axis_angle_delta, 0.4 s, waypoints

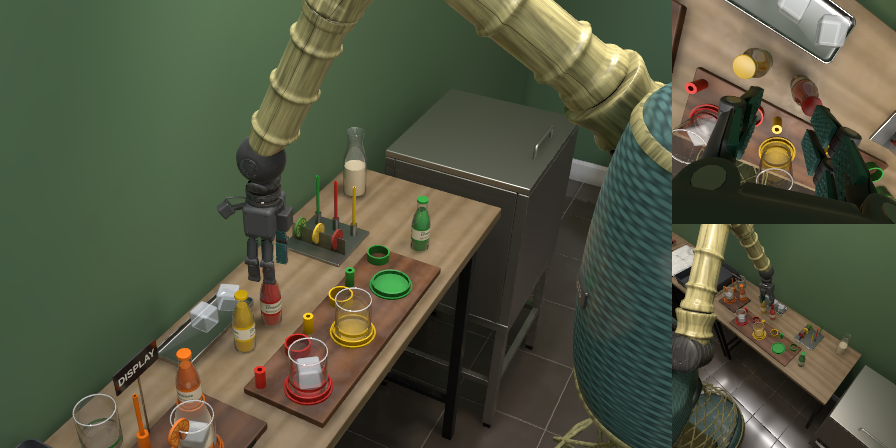R 702 -286 1013, 0 0 -100, -21 -98 0, 54. Base. Camera 463 911 1946, 8 -82 -57, -100 -9 0

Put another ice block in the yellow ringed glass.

position: 11.2 -0.3 -2.1; rotation: 0.00 -0.05 -1.00 12.7
base: 0.0 0.0 0.0
